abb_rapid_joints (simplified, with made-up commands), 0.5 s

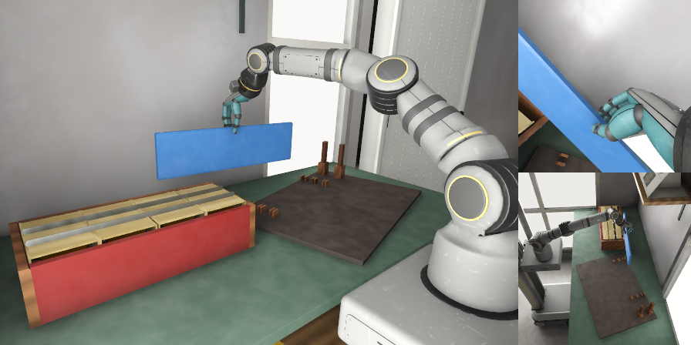R joints 21 53 55 48 -54 57 21, 689 33 259, 3 0 -100, 100 0 3, 7, tips 14 28 104, 20 48 105, 6 47 105. Torso joints 584. Base. Camera -88 565 428, 74 -60 -30, -62 -78 2
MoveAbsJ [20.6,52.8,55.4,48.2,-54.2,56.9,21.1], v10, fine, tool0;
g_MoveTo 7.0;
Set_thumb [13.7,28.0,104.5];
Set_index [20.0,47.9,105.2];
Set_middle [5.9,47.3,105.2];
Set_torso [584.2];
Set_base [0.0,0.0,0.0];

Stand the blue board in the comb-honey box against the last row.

MoveAbsJ [20.7,52.7,55.4,48.3,-54.1,56.9,21.1], v300, fine, tool0;
g_MoveTo 0.0;
Set_thumb [15.1,43.1,99.4];
Set_index [18.8,41.0,102.9];
Set_middle [4.5,40.2,102.2];
Set_base [0.2,150.4,-0.2];
